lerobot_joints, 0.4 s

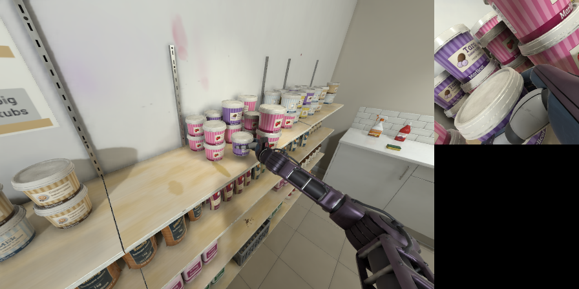R joints 59 53 -52 93 21 -32 134, 683 -240 1390, 71 68 -17, 69 -72 0, 78, tips 12 -6 104, 17 87 105, 2 82 105, -11 82 102, -23 81 89. Torso joints 938. Base. Head -11 28. Camera 142 -22 1688, 87 -17 -47, -19 -98 0
{"j1.pos": 59.4, "j2.pos": 53.3, "j3.pos": -51.7, "j4.pos": 92.5, "j5.pos": 21.0, "j6.pos": -32.5, "j7.pos": 134.2, "grip.pos": 97, "thumb_x.pos": 12.3, "thumb_y.pos": -6.4, "thumb_z.pos": 103.8, "index_x.pos": 16.9, "index_y.pos": 86.5, "index_z.pos": 104.8, "middle_x.pos": 2.3, "middle_y.pos": 82.3, "middle_z.pos": 105.4, "ring_x.pos": -10.9, "ring_y.pos": 81.5, "ring_z.pos": 102.1, "little_x.pos": -23.4, "little_y.pos": 81.1, "little_z.pos": 89.3, "t1.pos": 938.3, "forward.pos": 0.0, "left.pos": 0.0, "turn_left.pos": 0.0, "pan.pos": -11.0, "tilt.pos": 28.0}

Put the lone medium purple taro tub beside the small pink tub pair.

{"j1.pos": 66.1, "j2.pos": 42.7, "j3.pos": -55.3, "j4.pos": 73.7, "j5.pos": 24.9, "j6.pos": -26.1, "j7.pos": 126.4, "grip.pos": 79, "thumb_x.pos": 14.8, "thumb_y.pos": 30.1, "thumb_z.pos": 103.7, "index_x.pos": 17.1, "index_y.pos": 69.2, "index_z.pos": 107.9, "middle_x.pos": 3.2, "middle_y.pos": 69.0, "middle_z.pos": 105.0, "ring_x.pos": -10.2, "ring_y.pos": 73.3, "ring_z.pos": 102.6, "little_x.pos": -23.5, "little_y.pos": 81.1, "little_z.pos": 89.4, "t1.pos": 938.4, "forward.pos": 0.0, "left.pos": 0.1, "turn_left.pos": 0.0, "pan.pos": -10.8, "tilt.pos": 27.9}
